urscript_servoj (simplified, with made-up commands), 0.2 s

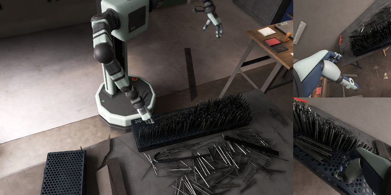R joints 107 39 13 104 -6 34 -7, 522 -274 72, 20 38 -90, 88 -47 -1, 3, tips 15 28 89, 16 49 90, 5 36 62, -8 34 55. L joints 152 41 48 113 60 -8 -23, 504 221 409, 0 0 -100, -100 0 0, 81, tips 13 10 103, 18 -89 104, 3 -89 105, -11 -90 102. Torso joints 623. Base. Camera 987 -880 1161, -42 49 -76, 73 68 4
right: servoj([1.8595, 0.6721, 0.2310, 1.8226, -0.1073, 0.6017, -0.1161])
right: rq_move(247)
right: set_thumb([0.015, 0.028, 0.089])
right: set_index([0.016, 0.049, 0.090])
right: set_middle([0.005, 0.036, 0.062])
right: set_ring([-0.008, 0.034, 0.055])
left: servoj([2.6543, 0.7127, 0.8292, 1.9758, 1.0409, -0.1338, -0.3950])
left: rq_move(0)
left: set_thumb([0.013, 0.010, 0.103])
left: set_index([0.018, -0.089, 0.104])
left: set_middle([0.003, -0.089, 0.105])
left: set_ring([-0.011, -0.090, 0.102])
set_torso([0.623])
set_base([0.000, 0.000, 0.0000])

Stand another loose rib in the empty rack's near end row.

right: rq_move(240)
right: set_thumb([0.015, 0.028, 0.090])
right: set_index([0.015, 0.052, 0.091])
right: set_middle([0.005, 0.036, 0.063])
right: set_ring([-0.008, 0.034, 0.056])
set_base([0.000, 0.000, 0.0001])
